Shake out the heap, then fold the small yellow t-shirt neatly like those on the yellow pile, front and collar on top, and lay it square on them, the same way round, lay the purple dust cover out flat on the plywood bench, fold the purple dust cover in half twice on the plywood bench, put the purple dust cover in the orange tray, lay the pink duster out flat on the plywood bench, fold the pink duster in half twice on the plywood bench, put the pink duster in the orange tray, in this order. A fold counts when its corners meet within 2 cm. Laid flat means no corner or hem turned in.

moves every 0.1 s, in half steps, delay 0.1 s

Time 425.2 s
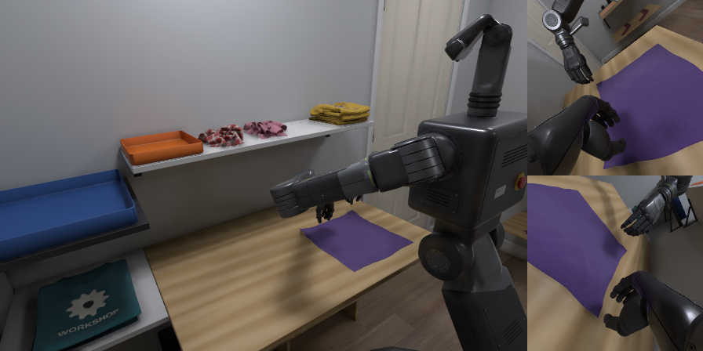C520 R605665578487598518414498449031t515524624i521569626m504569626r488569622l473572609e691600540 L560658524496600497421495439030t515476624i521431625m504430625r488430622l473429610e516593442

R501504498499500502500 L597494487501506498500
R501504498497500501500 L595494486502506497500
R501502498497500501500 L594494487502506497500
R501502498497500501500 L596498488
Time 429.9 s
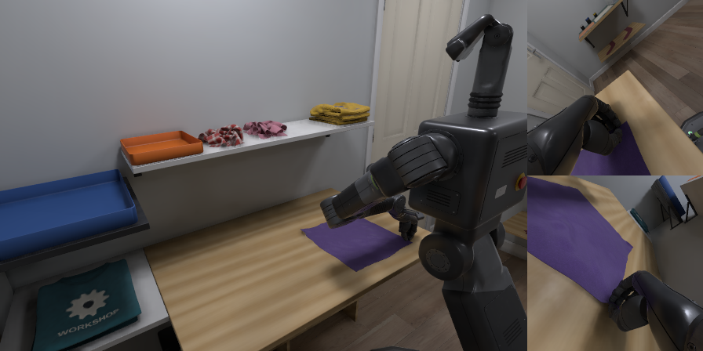C520 R605680577486599507414491449001t517543620i521557623m504561624r488560622l472562609e680607537 L642680514499600499415499448004t516458621i521441623m504437624r488439622l473436610e556617463

R496502495m500498500r500498500l500498500 L494500494t500496499i500503500r500502500
R496502495i500497499m500498500 L495502497m500503500r500502500l500502500
R496502495t500504499i500497500m500498500r500498500l500498500 L495502497t500495499i500504499r500502500l500502500
Li500505498m500503499r500502500
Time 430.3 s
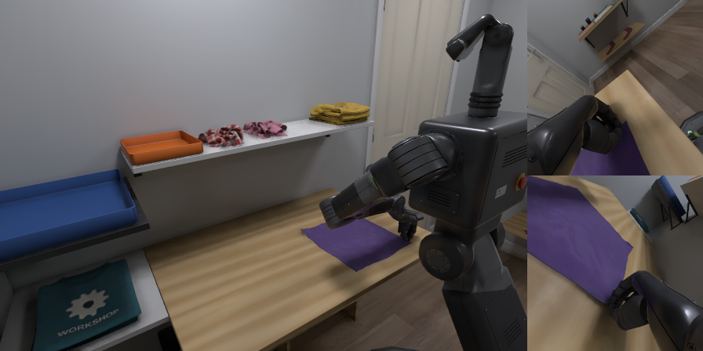C520 R605680577486599508414491449000t516543620i521556623m504559623r488558622l472560609e680607537 L641680514499600499414499448000t516456620i521442624m504439624r488441622l473439610e555617462

Rt500505499i500497500m500498500r500498500l500498500 Lt501494498m500503499r500502500l500502500
Rt501506498i500496499r500498500l500498500 L497504498i500505499m500504499r500502500
Rt501507498m500498500
Rr500498500 Ll500501500
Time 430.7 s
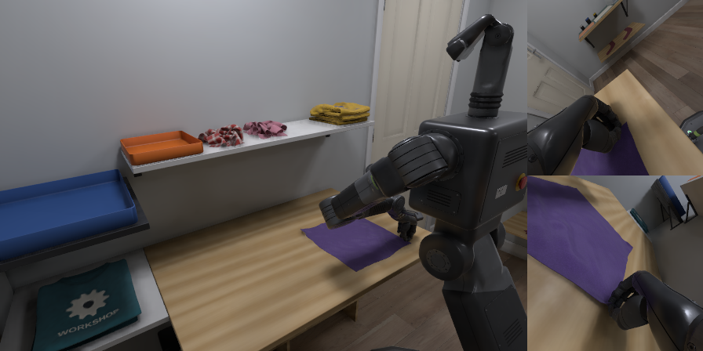C520 R604680576486599508414491449000t516543621i521554623m504557623r488555622l472557609e680607537 L641680514499600499414499448000t516454620i521444623m504442623r488444622l472442610e555617462

Rl500499500 Lt501495498i500504499m500501500r500501500l500501500
R499498497t501507498i499495499m500499500 L499498497500500500500m500501500r500501500l500502500
Rl500499500 Lt501494498r500501500
Rt501508498m500498500r500499500l500499500 Li499505499m500501500r500501500
Rt501509497i500494498l500498500 Lm500501500
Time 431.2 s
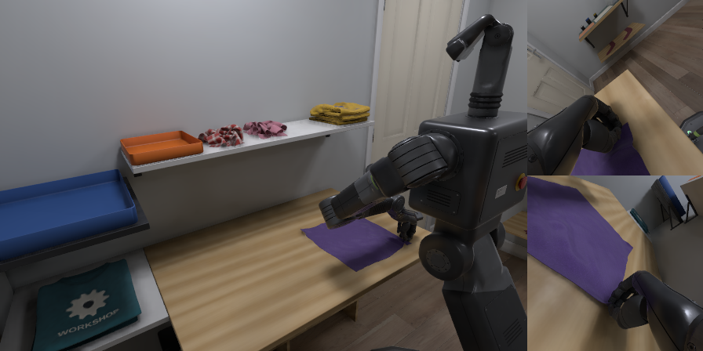C520 R604680576486599507414491449000t516543622i520554624m504555624r488554622l472556609e680607537 L641680514499600499415499448000t515454620i521445624m504444624r488445622l472444610e555617462

Rr500498500 Lm500502500r500501500l500501500
Rt501509496i500493498m500498499l500498500 Lt502493498i500506498r500501500
Lr500501500
Lt500506503i500501501m500501501r500504500l500505500
Lt500504503i500502501m500503501r500505500l500506500
Lt500508503i500497501m500496501r500498500l500502500
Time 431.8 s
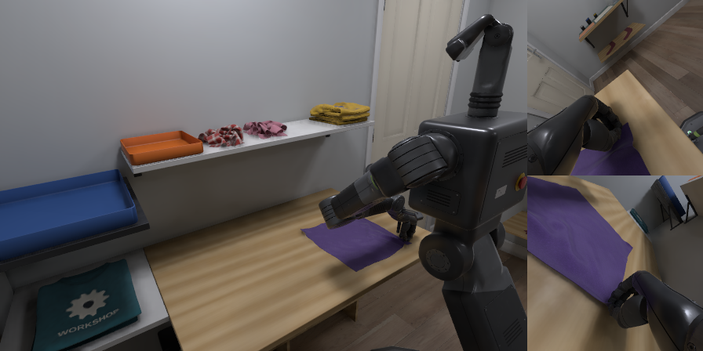C520 R604680576486599507414491449000t516543622i521554625m504554624r488552622l472553609e680607537 L641680514499600499415499448000t515457623i521446625m504446625r488448622l472447610e555617462

L498496499t500512501i500488500m500490500r500488500l500486500
L498490499t500517500i500484499m500487500r500480501l500482500
L499484497t500518500i500485500m500490501r500486500l500486500
L501482498t500508500i500494500m500494500l501493499
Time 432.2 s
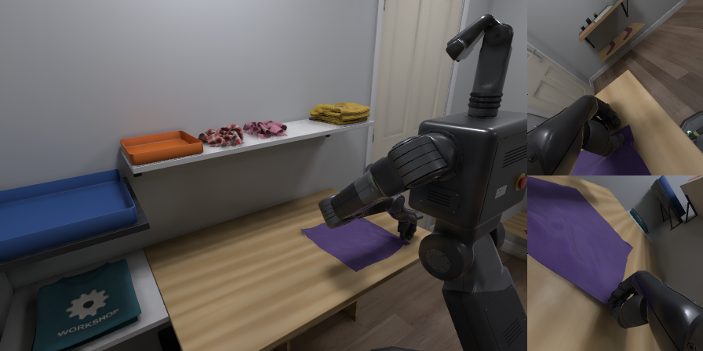C520 R604680576485599507414491449000t516543622i521554625m504554624r488552622l472553609e680607537 L641679514499600499415499448021t515471624i521434625m504436625r488435622l472435610e555617462

L501486498t500501500i500500501m500498500l501496499
hold
Ll500498500
hold
hold
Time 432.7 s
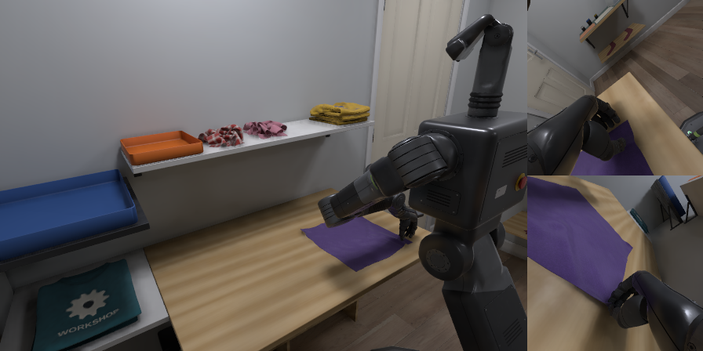C520 R604680576486599507414491449000t516543622i521554625m504554624r488552622l472553609e680607537 L641677514499600499415499448027t515474624i521432626m504432625r488432622l473429609e554616463

L499498497503500495500
L500498496506500490500
L499500495507500488500
L499498495507500488500
hold
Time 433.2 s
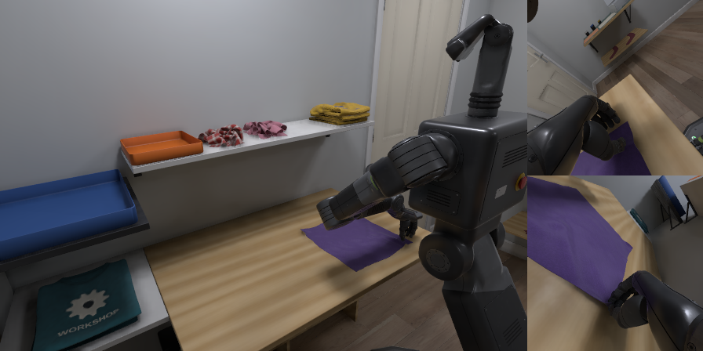C520 R604680576485599507414491449000t515543622i521554625m504554624r488552622l472553609e680607537 L641677514504600502415505448027t515474624i521432626m504432625r488432622l473429609e552618460

hold
hold
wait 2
L499500497
hold
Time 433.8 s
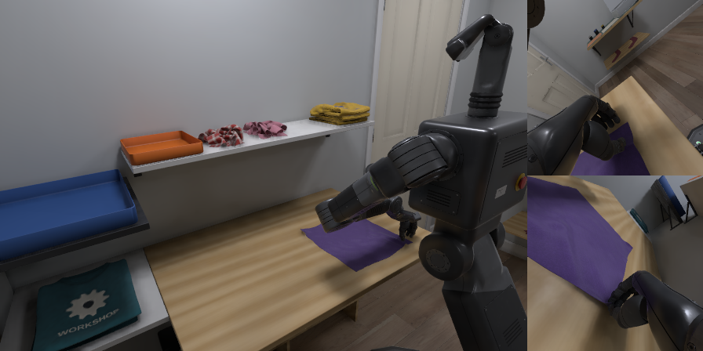C520 R604680576485599507414491449000t515543622i521554625m504554624r488552622l472553609e680607537 L641677514508600504415509448027t515474624i521432626m504432625r488432622l473429609e551618459

L501500498
hold
hold
L499498497
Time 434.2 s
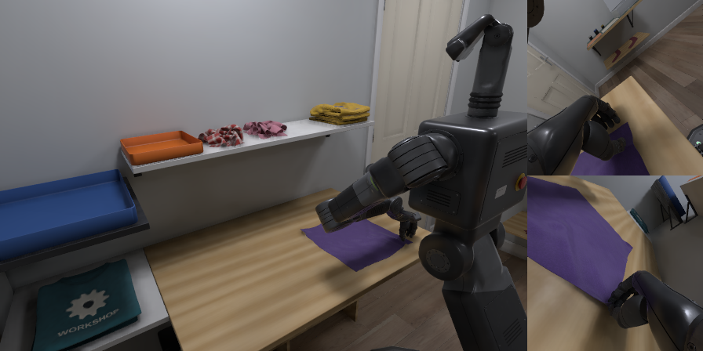C520 R604680576485599507414491449000t515543622i521554625m504554624r488552622l472553609e680607537 L642677514507600504415508448027t515474624i521432626m504432625r488432622l473429609e552618459

L501500498
L506504501
L508504502
L506502501
hold
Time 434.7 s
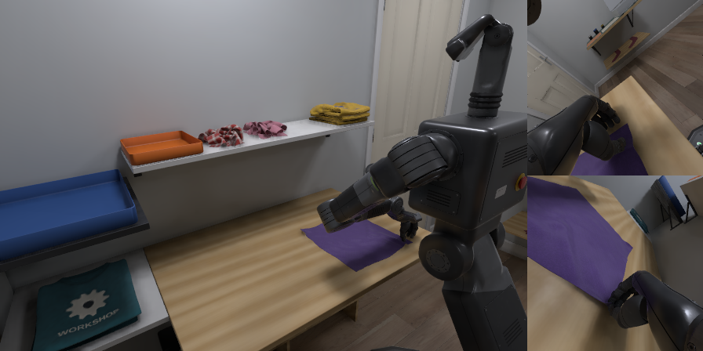C520 R604680576485599507414491449000t515543622i521554625m504554624r488552622l472553609e680607537 L643678514508600504415508448027t515474624i521432626m504432625r488432622l473429609e553619459

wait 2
L499500497
L499506497
L499510497
L498510499
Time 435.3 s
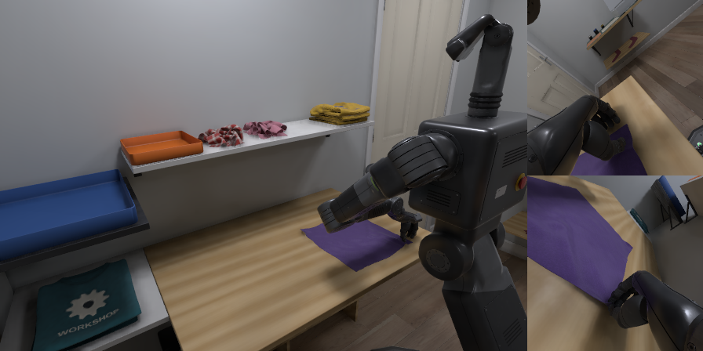C520 R604680576486599507414491449000t515543622i521554625m504554624r488552622l472553609e680607537 L643679514508600504415509448027t515474624i521432626m504432625r488432622l473429609e553619459

L498512499
L498510496
L498506496
hold
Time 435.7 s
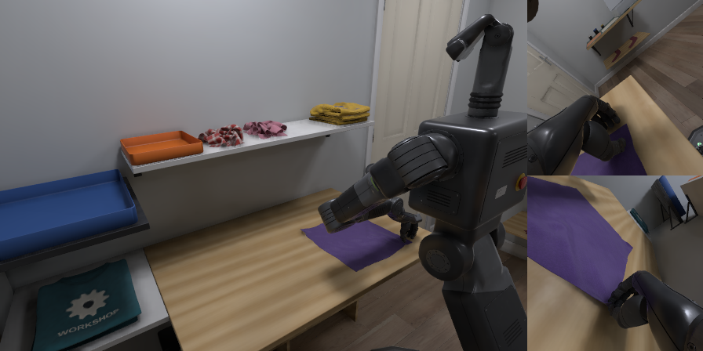C520 R604680576486599508414491449000t515543622i521554625m504554624r488552622l472553609e680607537 L643679514507600504415508448028t515475624i521432626m504432625r488432622l473429609e554619459

L498504499t501500501
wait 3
L498504496t500498500i500502500r500505500l500505500
L494504494t501492498i500505499m500502499r500506500l500507500
L493504493t500495500i500505500m500505500r500504500l500504500
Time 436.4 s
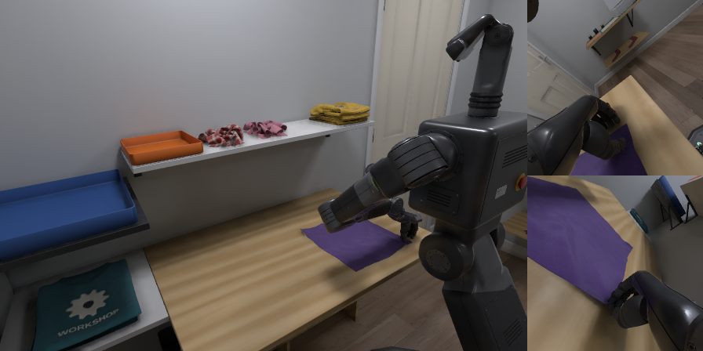C520 R604680576486599507414491449000t515543622i521554625m504554624r488552622l472553609e680607537 L643679514507600504415508448027t515474625i521432626m504432625r488433622l473430609e554619459

L494504494t500496499i500502499m500501500r500503500l500503500
L494502494t500502501i500501501m500500501r500502500l500502500
L493504496t500498500i500503500m500504500
L493502496t500499500i500502500m500502500r500503500l500503500
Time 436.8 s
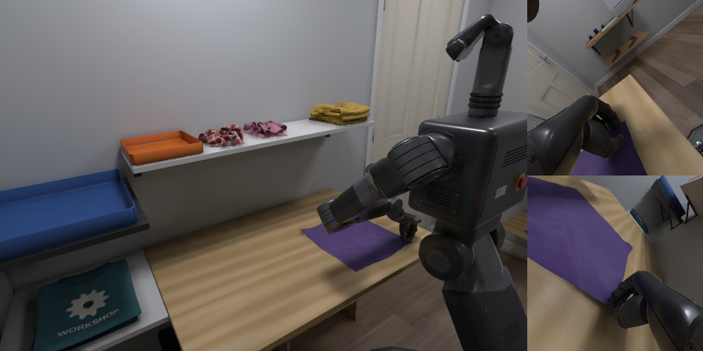C520 R604680576486599507414491449000t515543622i521554625m504554624r488552622l472553609e680607537 L642679514507600504415508448018t515468623i521436625m504435625r488438622l472436609e553619459

L493502493t500501501i500503500m500502500l500502500
L493502493t500499501i500505500m500505500r500505500l500505500
L494502494r500505500l500505500
L493502496t500499501i500506500m500505500r500505500l500505500
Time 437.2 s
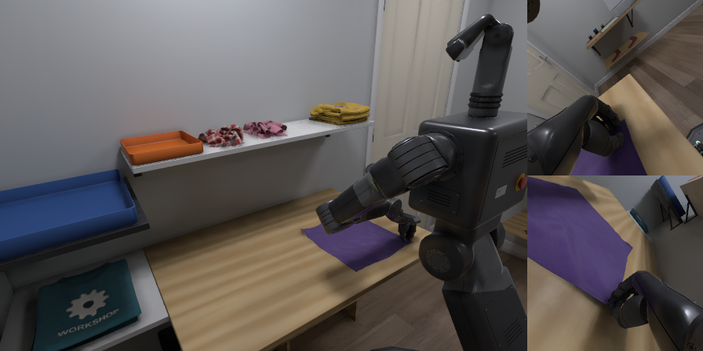C520 R604680576485599507414491449000t515543622i521554625m504554624r488552622l472553609e680607537 L641679513508600504415509448011t515465623i521440626m504438625r488441622l472439609e552619458

Lt500498501i500506500m500505500r500506500l500505500
Lt500498501i500506500m500505500r500506500l500505500
Lt499498501i500506499m500505500r500506500l500505500
Lt499496500i500506498m500506499r500505500l500505500
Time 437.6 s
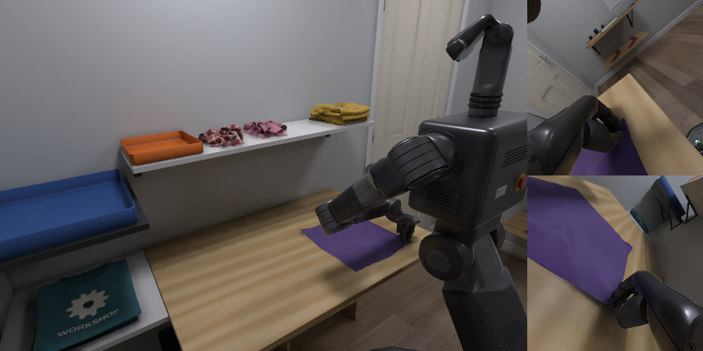C520 R604680576486599507414491449000t515543622i521554625m504554624r488552622l472553609e680607537 L640679513508600504415509448000t516461624i521447626m504445626r488448622l472446609e551619458

Lt499495500m500506500
Lt500494500i500504499m500505500
Lt500494499
Li499502499
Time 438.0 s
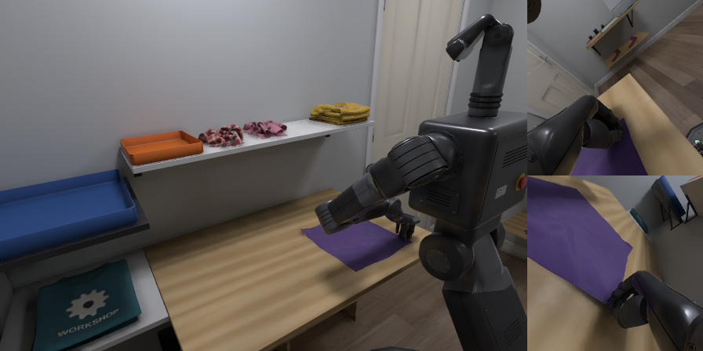C520 R604680576486599507414491449000t515543622i521554625m504554624r488552622l472553609e680607537 L640679513508600504415509448000t515459625i521449626m504451626r488453622l472451609e551619458

Lt501488496i499507498m501504498
Lt501482493i499510496m501505497
Lt502479492i499511496m501506497
L499504497
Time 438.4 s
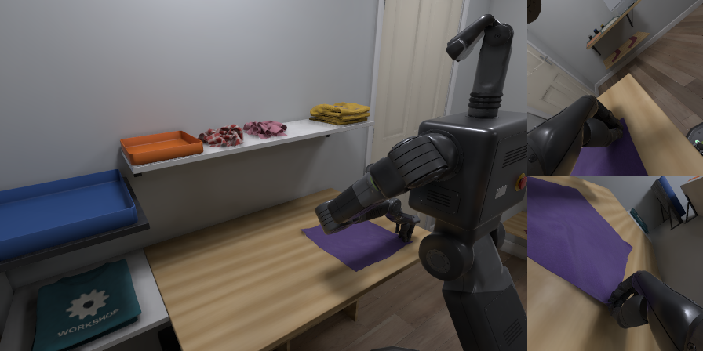C520 R604680576486599507414491449000t515543622i521554625m504554624r488552622l472553609e680607537 L640679513508600504415509448000t515457625i522449626m504453625r488453622l472451609e551619458

Lt502482493
hold
L499498497r500499500
L501492498499500502500t502492496i499504498m500497499r499494500l499495501
L503488499500502504500t501509500i500491500m499482503r499484501l499486501
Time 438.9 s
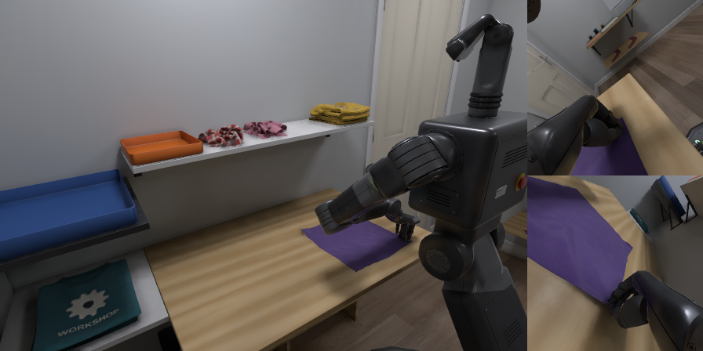C520 R604680576486599507414491449000t515543622i521554625m504554624r488552622l472553609e680607537 L640679513508600504415508448000t515456624i522449626m504453625r488453622l472451609e551619458

L504486500500502504500t500518500i500484500m500475502r500477500l500479500
L504490500500502504500t500522500i500484500m500484500r500482500
L503494502497500505500i499487500m500490498r501489499l501492499
L505496503497500505500t500508500l501494499
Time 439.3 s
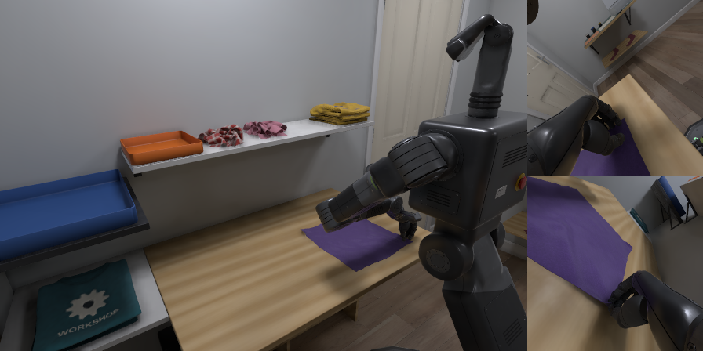C520 R604680576485599507414491449000t515543622i521554625m504554624r488552622l472553609e680607537 L641677513505600503414506449021t515470624i522435626m504432627r487432622l472432610e552618459

L508498502497500505500
L508500502498500503500
Ll500499500
L500500500
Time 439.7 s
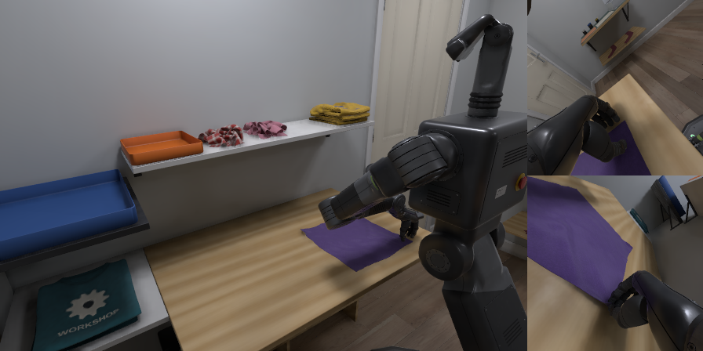C520 R604680576485599507414491449000t515543622i521554625m504554624r488552622l472553609e680607537 L642677514501600501414502449034t515478624i521429626m504429625r488428622l472426609e555617462

hold
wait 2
L499502497
L499508497
L499514497
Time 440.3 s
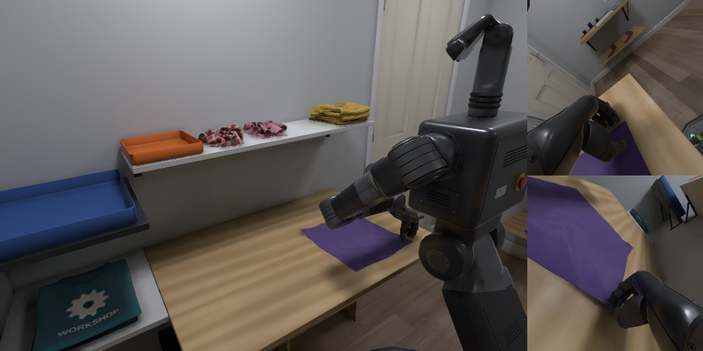C520 R604680576486599507414491449000t515543622i521554625m504554624r488552622l472553609e680607537 L642678514501600501414501449034t515478624i521429626m504429625r488428622l472426609e555617462

L501516498
L501514498
Lt500498500
L495512497t500497500
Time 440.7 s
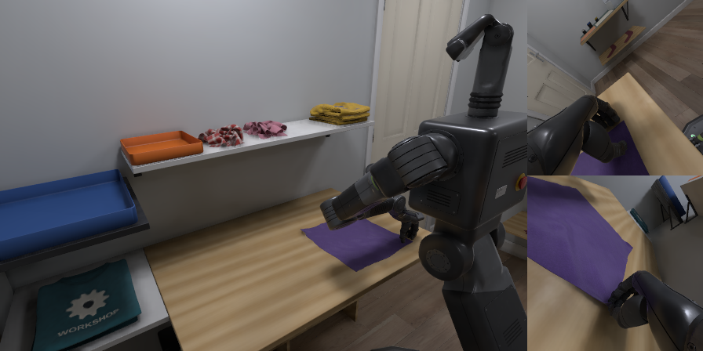C520 R604680576486599508414491449000t515543622i521554625m504554624r488552622l472553609e680607537 L643679514501600501414501449036t515480624i521429626m504429625r488428622l472426609e556618462

R500500500 L495508497500500500500t500496500
L497506498
hold
Lt500496500
hold
L498504496t500498500i500502500m500501500r500504500l500504500
L496506495t501493499i500505499m500502500r500507500l500507500
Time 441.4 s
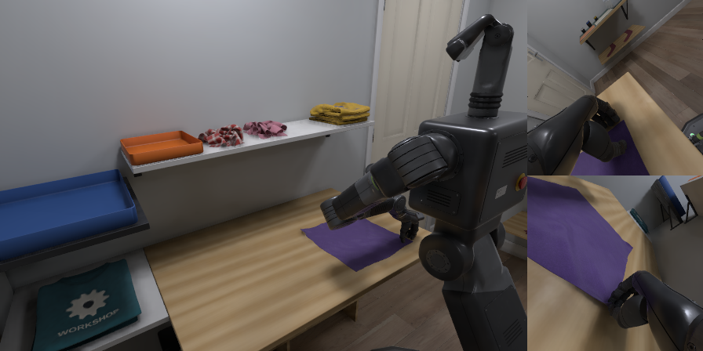C520 R604680576486599507414491449000t515543622i521554625m504554624r488552622l472553609e680607537 L643679514500600501414501449035t515478625i521429626m504429625r488428622l472426609e556618462

L494506494t500497500i500504500r500502500l500502500
L493504493t501497500i500502500r500504500l500504500
L493504493t501492498i500504499m500502499r500503500l500503500
L494506494t501486497i500508498m500504499r500505500l500505500
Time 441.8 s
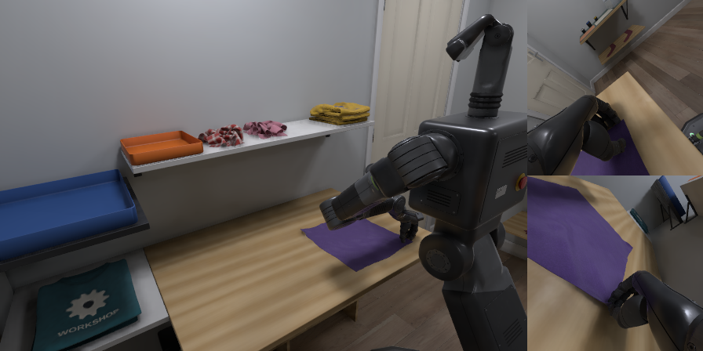C520 R604680576486599507414491449000t515543622i521554625m504554624r488552622l472553609e680607537 L642679514500600501414501449028t515475624i521433626m504430625r488433622l472431609e555618462

L494506494t502484496i500509498m500505499
L494504494
L493504493t501492498i500505499m500504499r500503500l500503500
L493504493i500504499m500504500
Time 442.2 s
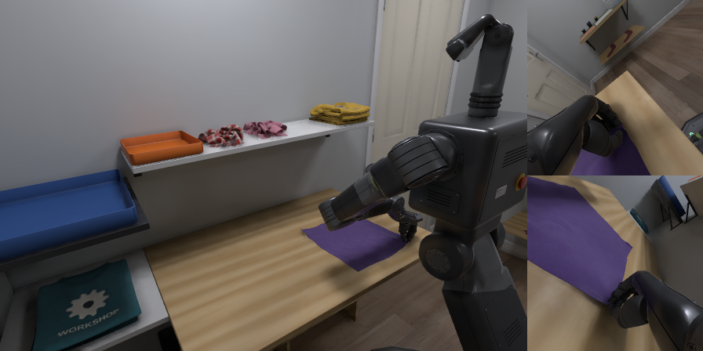C520 R604680576486599507414491449000t515543622i521554625m504554624r488552622l472553609e680607537 L641680513501600501414501449007t516460621i521441624m504435624r488438622l472435609e554618461

Lt500496499i500504499r500503500l500503500
L496506495m500503500r500502500l500502500
Lt501496499i500504499m500503499r500502500l500502500
Ll500502500
Lt501495499i499505499r500501500
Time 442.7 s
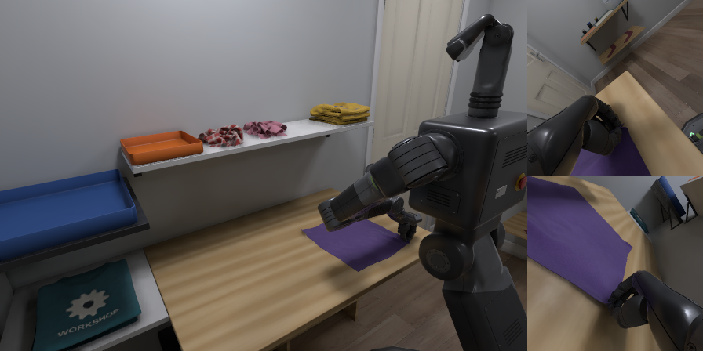C520 R604680576486599507414491449000t515543622i521554625m504554624r488552622l472553609e680607537 L641680513501600501414502449002t516458621i521443623m504439624r488442621l472440609e554618460

Lm501502500l500502500
Lm501503500r500501501
Lr500501501
Li500505499m500502500r500502500l501501500
Lt501497500i500504499
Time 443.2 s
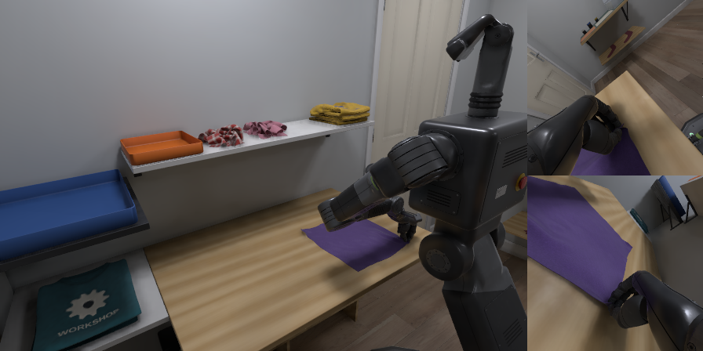C520 R604680576486599507414491449000t515543622i521554625m504554624r488552622l472553609e680607537 L641680513501600501414502449001t516458621i520443624m505441624r488444622l472442609e554618460

Lt500499500l500501500
Lt500501501i500502500l500501500
L499498497501500498500r500501500l500502500
L496502495502500497500t501495499i500505499m500502500
L494506494504500493500t501491497i500507498m500503500r500502500
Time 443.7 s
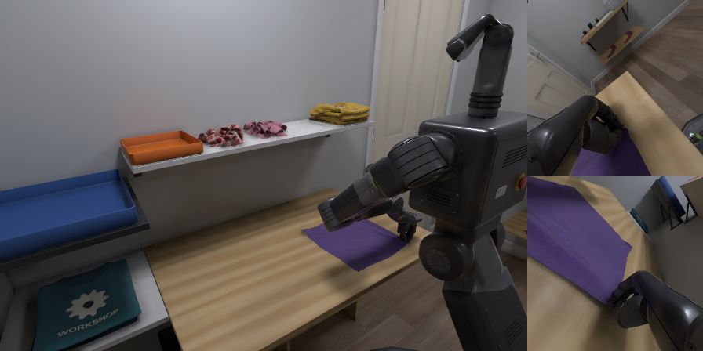C520 R604680576485599507414491449000t515543622i521554625m504554624r488552622l472553609e680607537 L641680513502600502414503449001t515459622i521444625m504442624r488445621l473444609e554618460

L493504493506500490500t501490496m500503499l500501500
L494502494506500490500i499508497m500503499l500501500
L496502495504500493500t502490496r500501500
L498500496l500501500
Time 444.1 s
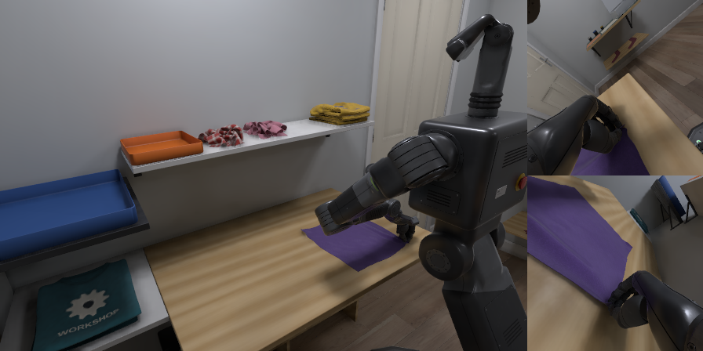C520 R604680576486599507414491449000t515543622i521554625m504554624r488552622l472553609e680607537 L640680513509599506414510449000t515458622i521444625m504443624r488447621l473445609e551619457

hold
L498498499
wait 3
R499490497 L498490496
R498480496 L496478495
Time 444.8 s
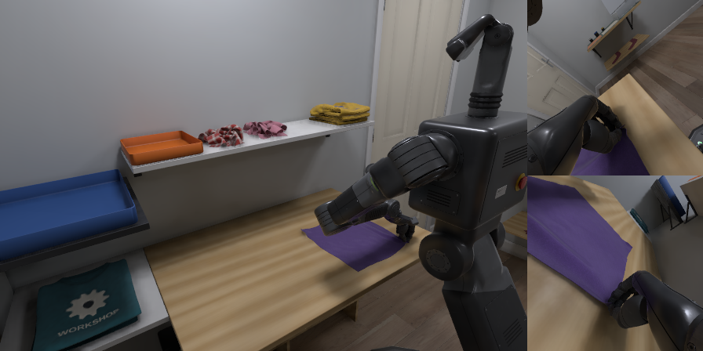C520 R604680576486599507414491449000t515543622i521554625m504554624r488552622l472553609e680607537 L640680513509599506414511449000t515458622i520444625m504443624r488447621l473446609e550619456

R494466494504500498500t501509497 L494466494
R491458492507500497500t501504499i500495499m500499501 L493460493499498502500
R487454490508500495500t500500501i500498499m500500501r500499500 L491458492498498503500
R487458490509500494500t500501500i500497499l500499500 L491460492498500503500
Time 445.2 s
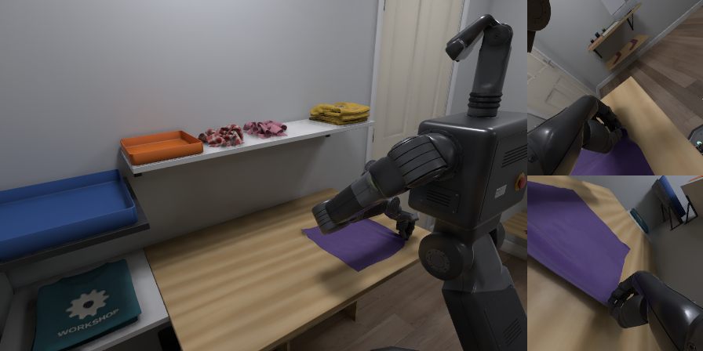C520 R603674576487599510414494449000t515543622i521555625m504554624r488552622l472553609e683605538 L639674512509599505415510449000t515458622i520444625m504444624r488447621l473446609e548618456

R489466491509500494500i499496499m500499500r500498500 L491468492498500503500
R493474493 L493478493
L496488495499500502500
Rt501504499l500499500 L499494497
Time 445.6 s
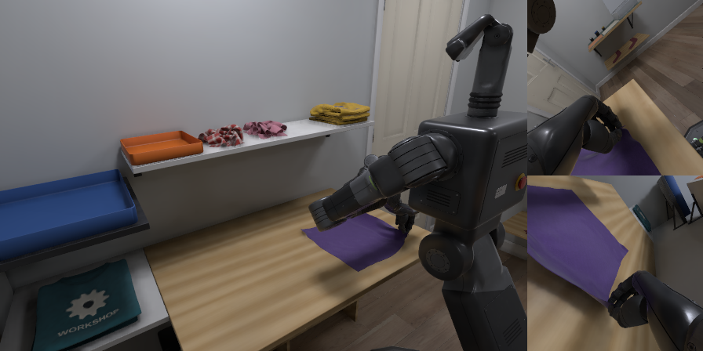C520 R601667575491598515414499449000t515542623i521554625m504554625r488550622l472552609e686602540 L637668511507600504415508449000t515458622i520444625m504444624r488447621l473446609e546616457

hold
hold
Ri500496499
R496490495503498499500 L496492495
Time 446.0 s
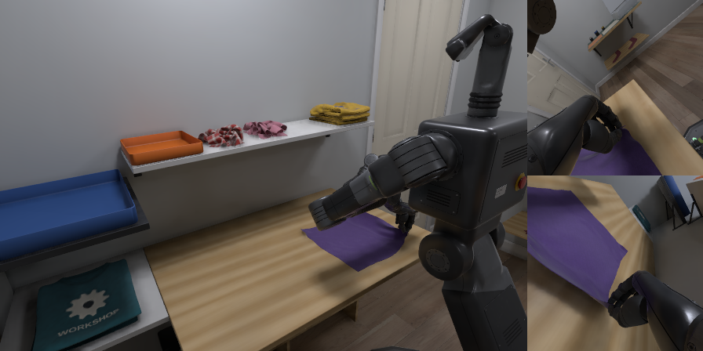C520 R601667575491599514414499449000t515542623i521554625m504553625r488549622l472551609e686602540 L637667511506600504415507449000t515458622i520444625m504444624r488447621l473446609e546616458

R489480491504498498500r500499500 L491482492501500498500
R480466488505500499500m500499500l500499500 L483472490
R474456482507500497500 L474462484502500497500
R467452477508500498500 L469458481503500495500
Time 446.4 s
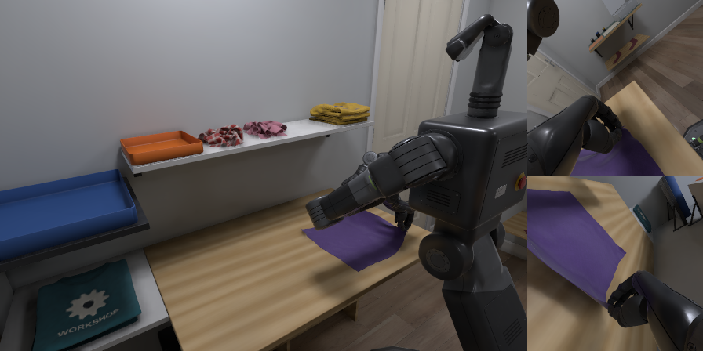C520 R598663573491598517414502448000t515542623i521553626m504553625r488549622l472551609e686600540 L635663510507600504415508449000t515458622i520444625m504444624r488447621l473446609e544615457

R463456475508500498500e490478513 L467460477503500495500
R460460473508498498500 L465464476503500495500
R458462472505498499500t501505499 L461466476
R455466470505500499500 L457468474502500497500
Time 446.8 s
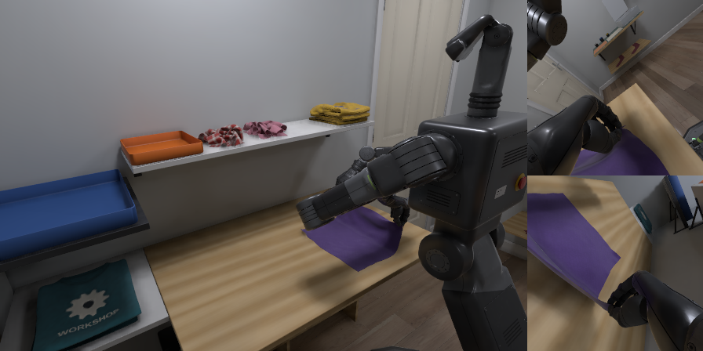C520 R591654569493597523415506448000t515542623i521553626m504553625r488548622l472550609e684596543 L628656506511599507415513449000t515458622i520444625m504444624r488447621l473446609e536612452

R453468469505500499500i500496498 L457472471502500497500
R451476465507500500500i500495498m501498499r500499500 L455480470502500497500
R452484468507500500500l500499500 L453486469502500497500
R450490467505500499500 L452492471500500496500e457472455
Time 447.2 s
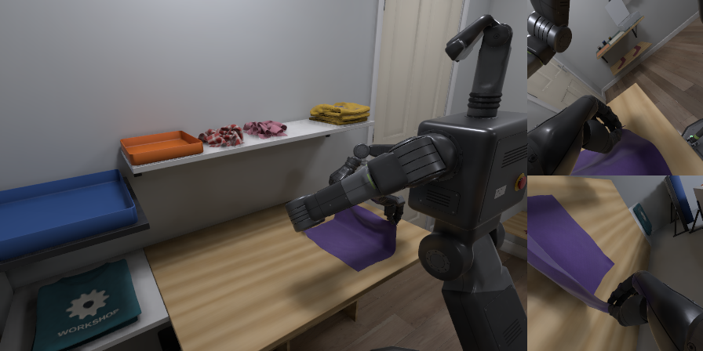C520 R581649563494596527415509448000t515542623i521554625m504553625r488548622l472550609e678594544 L619651500513599508415515449000t515458622i520444625m504444624r488447621l473446609e527608445

R448492466505500499500 L450494470502500497500
R448496466507498500500 L450496470502500497500
R450498467507498500500 L453498469502500497500
R450500467505500499500 L453502469502500497500
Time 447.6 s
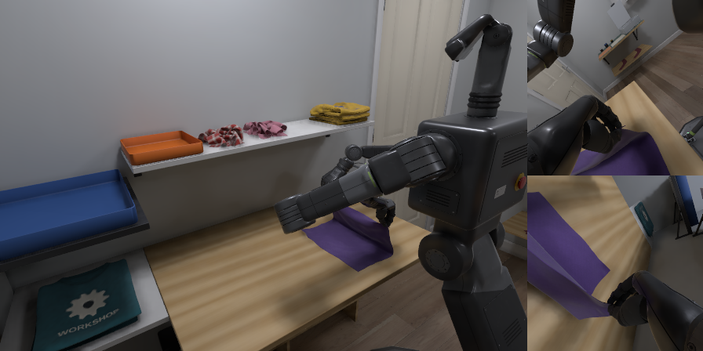C520 R571648557494595531415512448000t515542623i522554625m504553625r488548622l472549609e669594543 L609650494516598510416519449000t515458622i520444625m504444624r488447621l473446609e518602434

R452506468505500499500 L455508470502500497500
R452514468505500499500 L454514472502500497500
R453520469505500499500e449502483 L456520473500500496500
R453526469505500499500e449502480 L456526473500500496500
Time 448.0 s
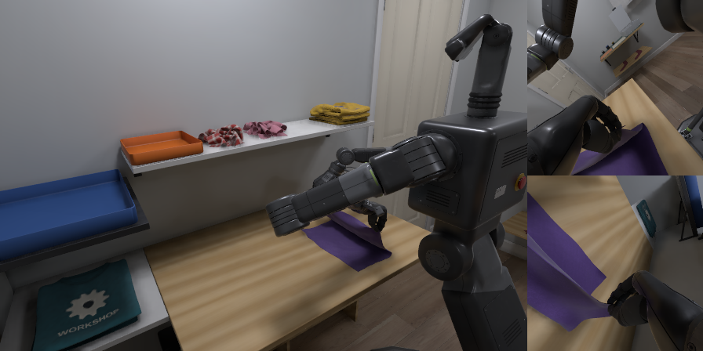C520 R560650550496594534415515449000t515542623i522554625m504553625r488548622l472549609e659595540 L599652489518598512416522449000t515458622i520444625m504444624r488447621l473446609e513597423

R457528471 L459528475502500497500
R460532473504500498500 L463530475502500497500
R462536474 L463534475502500497500
R465540476502500497500 L467538477502500497500
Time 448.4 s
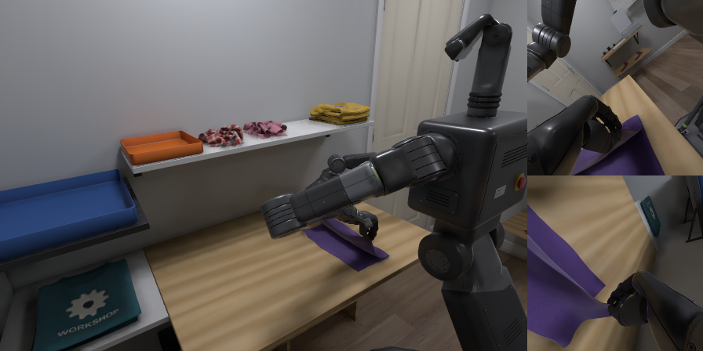C520 R551657545498593537416518449000t515542623i522554625m504553625r488548622l472549609e649596535 L590658484521597513417525450000t515458622i520444625m504444624r488447621l473446609e510593414

R470542480502500497500 L470542480502500497500
R474544482502500497500 L475544483503500495500
R477550484502498497500e454500467 L478548486503500495500
R482546487504500498500t501506498e458496472 L483542490505500496500
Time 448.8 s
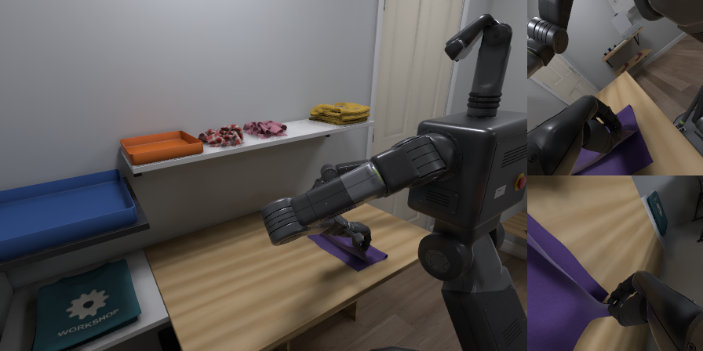C520 R544666541500593538416521449000t515542623i522554625m504553625r488548622l472549609e639599528 L584667480525596515418529450000t515458622i520444625m504444624r488447621l473446609e510593408

R489534495504500498500t501507497i499494498m500497499e468500476 L491534492
R496520495t501509497i499493498 L496520495
R501508498t500504498i499495498m500498499 L501508498
L503500499500500500500
